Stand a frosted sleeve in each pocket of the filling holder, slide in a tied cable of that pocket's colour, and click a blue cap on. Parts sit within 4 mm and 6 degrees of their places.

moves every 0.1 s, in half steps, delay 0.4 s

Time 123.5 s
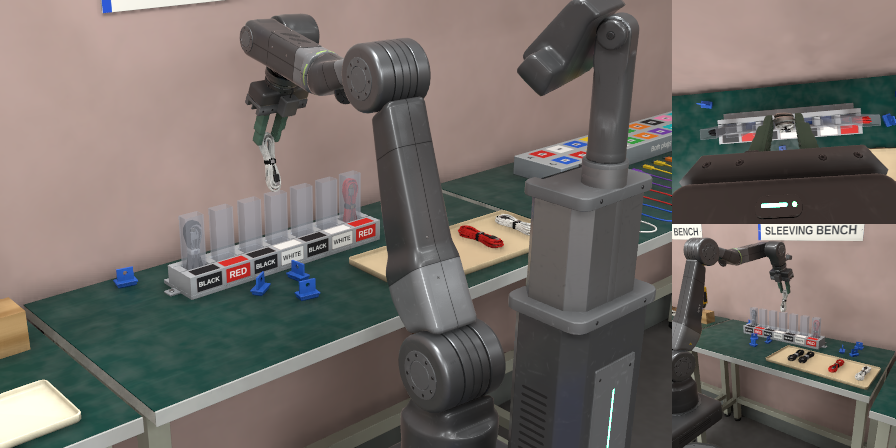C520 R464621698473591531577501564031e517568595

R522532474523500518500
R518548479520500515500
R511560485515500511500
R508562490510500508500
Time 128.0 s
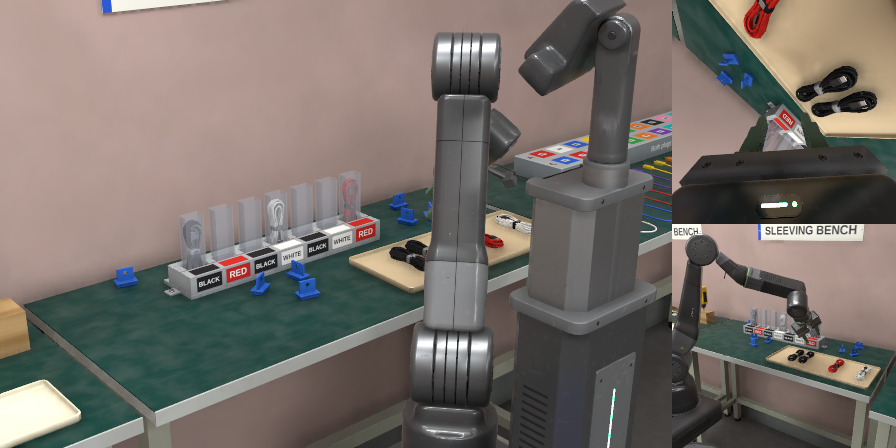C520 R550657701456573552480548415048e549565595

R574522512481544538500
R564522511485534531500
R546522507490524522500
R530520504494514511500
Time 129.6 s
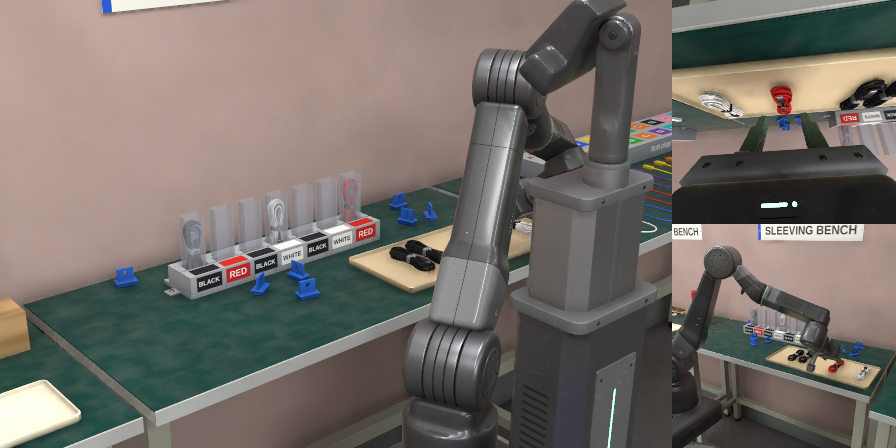C520 R580668707453564561421500439048e566574608

R498500499
R501514498
R503530499
R502540501
R500540500
R501532498498498499500
R501518498
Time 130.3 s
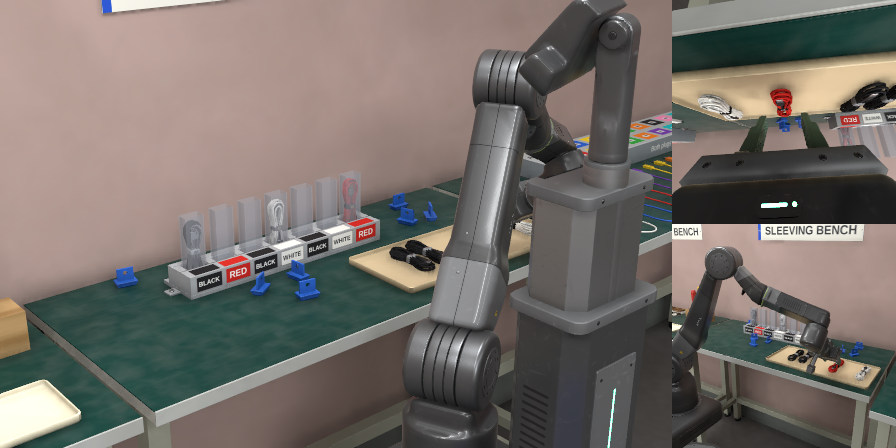C520 R580671707453564561421500439048e567575610

R498506499500500500500
hold
hold
R501498498500500500475
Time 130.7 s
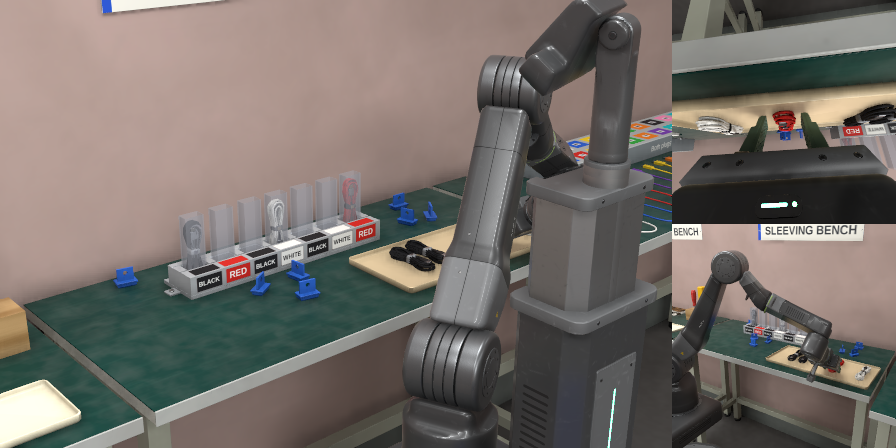C520 R581678707453565560421500438048e569577613

hold
hold
R498500499
hold
hold
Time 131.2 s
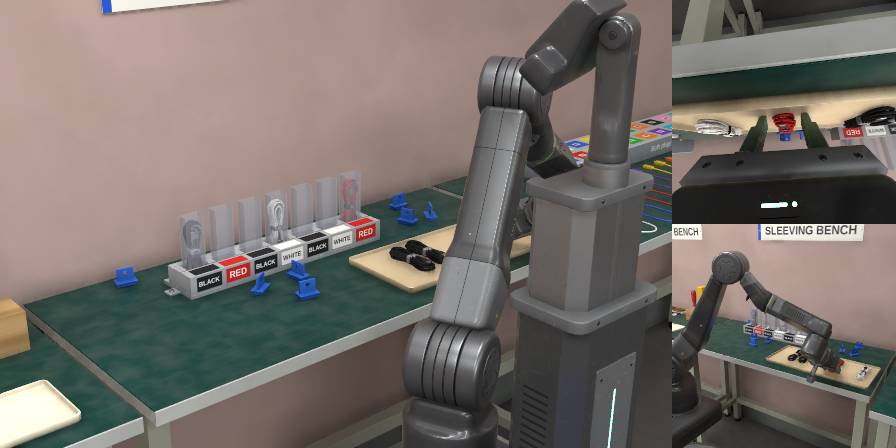C520 R581678707453565560421500438048e569577613

hold
R498500499500500500491
hold
hold
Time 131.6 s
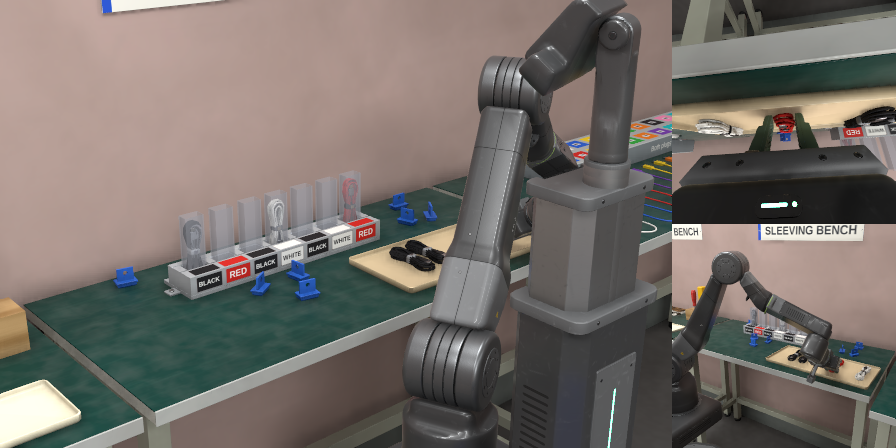C520 R581678707453565560421500439031e569578613

R498478499
R494454498501498498500
R477440494505488491500
R453442488510478482500
R424442483513462473500
R400442477517448463500
R389444473518440460500
R388446471518436460500
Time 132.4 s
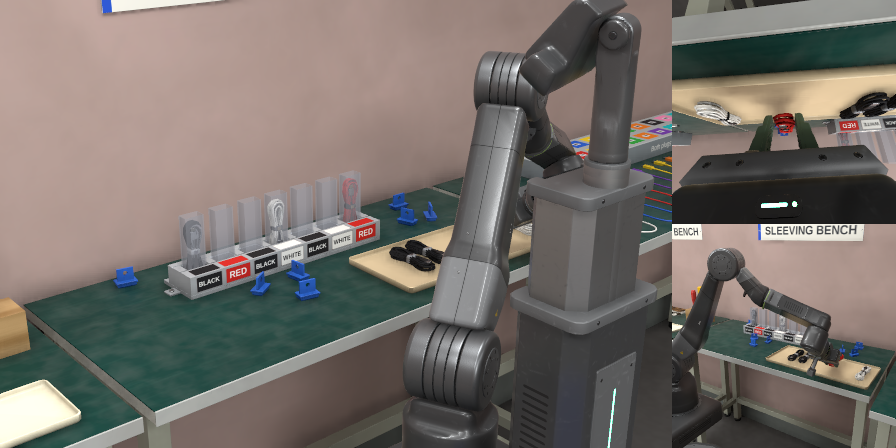C520 R577669706452565559425505434031e563573607

R389448473519436462500
R389450473521436463500
R389452473520436465500
R389450473522434465500
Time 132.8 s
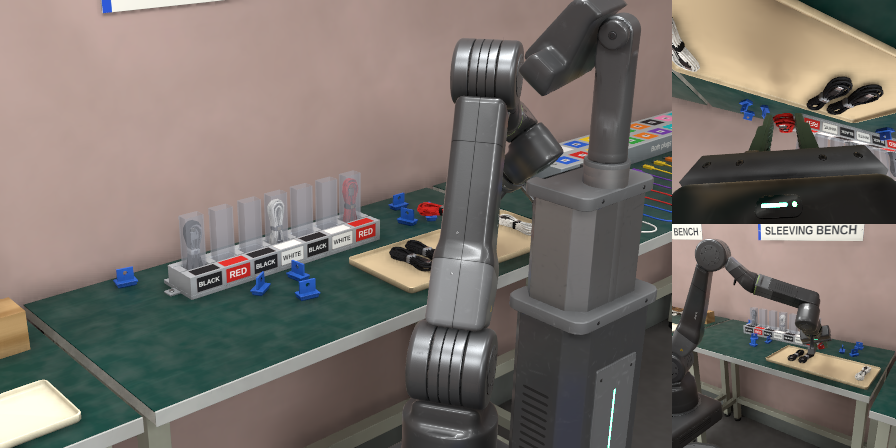C520 R556657701450572548460530414031e551566598

R391452474524434466500
R391452474524434468500
R391454474524436468500
R390452476525436468500
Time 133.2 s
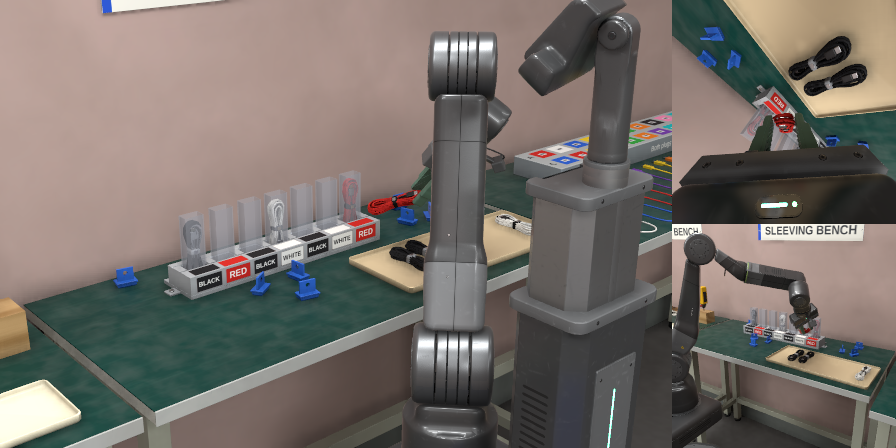C520 R532647696451580536515548413031e542563589

R388452475525434470500
R388452475527434471500
R386454476527434471500
R384454476527434471500
